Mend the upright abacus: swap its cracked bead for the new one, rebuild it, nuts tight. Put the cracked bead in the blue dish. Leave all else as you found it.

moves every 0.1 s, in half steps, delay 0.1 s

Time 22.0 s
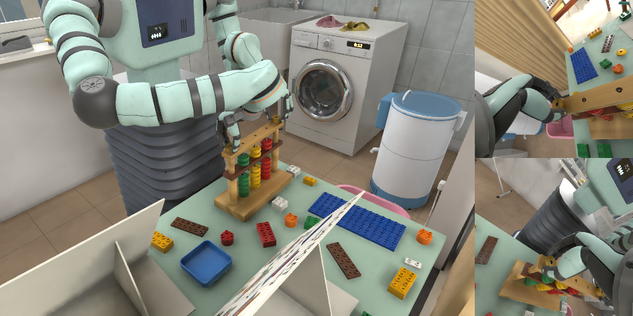C533 R494596410500600500442499581019t513524604i520555605m506556605e439553379 L524596447500600500403500525019t513478605i520446605m505446606e502596513

Rt500503499i500499500m500498499 Lt500497499i500501499m499502499
R500496504498504500500t500500499i500501500m500501500 L500496502500504500500t500501500i500500499m499500500
R500494504498518500500t500499500m500501500 L500494502500518500500t500501500i500499500m499499500
R500492502500534500500t500499500i500502500m500502500 L500492502500534500500t500501500i500498500m500498500
R500492502500562500500t500498500i500503500m500502500e454528494 L500492502498562500500t500502500i500497501m500497500
R500496502500588500500t500495500i500506500m500506500 L500494502500588500500t500505500i500495501m500493500
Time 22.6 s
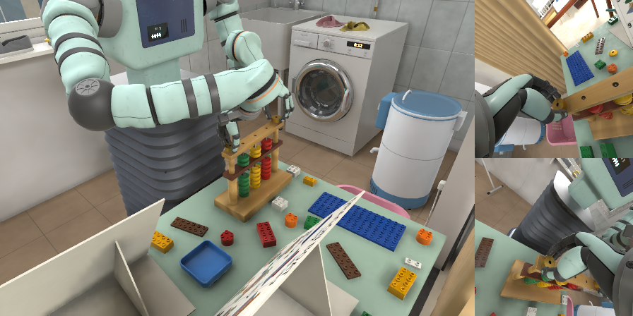C533 R494595410500600500460500592024t513521604i520557605m506558605e434556378 L524595447500600500410500544024t514480605i520444605m505444606e517591520

R500498502500598498500t500494500i500506500 L500496504502600502500t499508499i500493500m500492499e631418582
R498498502500600498500t500495500 L498496504500602504500t499504500
R496496502500600500500 L498494504498602504500m501497500
R498496502500600498500e431526504 L500494502498602502500i500498500e541454543
R500498502500600498500 L500494502500602502500
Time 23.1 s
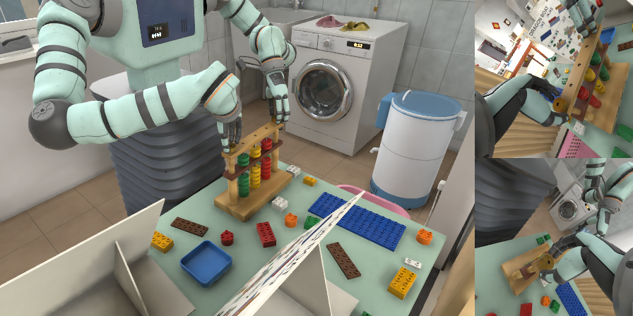C533 R494594411499600499551501586036t513515604i520563605m506564606e413564377 L524595447501600501483499599037t513486605i520437605m505435605e541574538

R498498502500600498500e450522510 L500496502500600502500e526466499
R498498502500600498500 L500496500498600504500
R500498502500600498500e487530521 L498496500500602504500e519474460
R500500502500600500500 L500496500500602502500
R498500502498600500500i500501500e530542532 L498496500500600502500
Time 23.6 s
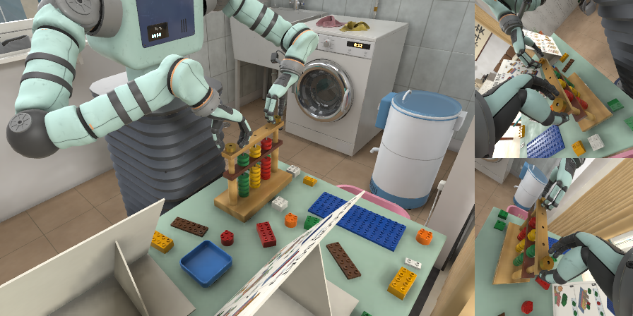C533 R494595411500600500599500517036t513515604i520563605m506564606e405569380 L524595447501600501564499576037t513486605i520436605m506435606e546567534

R498498502498600500500 L498496502500600500500
R500498502498602500500 L498496502500602500500
R500498502496600502500e573572594 L498496500500602500500e498466415
R502496504496594500500e571600658 L496496500500596500500
R501498506496572500500e554596700 L496498502502574500500
